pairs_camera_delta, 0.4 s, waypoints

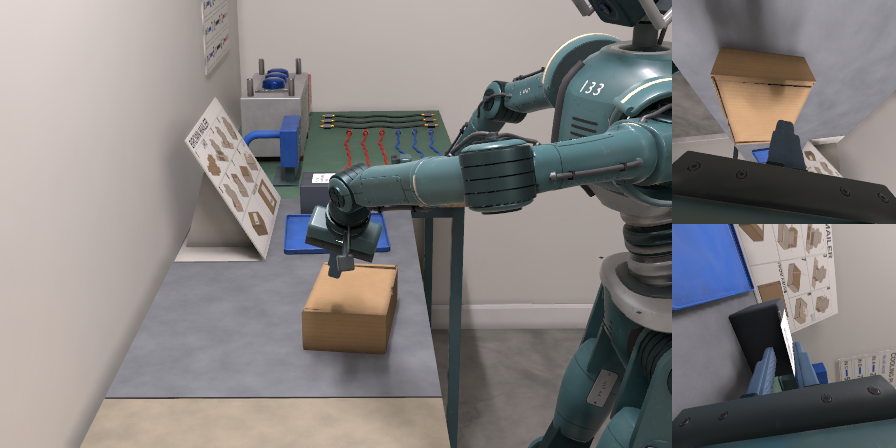R 64 -106 2248, -100 4 4, -5 -95 -32, 24. L -1 75 1531, -13 62 78, -96 -28 6, 0. Base. Camera 727, -2 -94 -34

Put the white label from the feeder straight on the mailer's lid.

R: position x=-5 y=+0 z=+0 rotation rx=-0.1 ry=+0.1 rz=+0.1 grip=-24 | L: position x=+0 y=+0 z=+0 rotation rx=+0.0 ry=+0.0 rz=+0.0
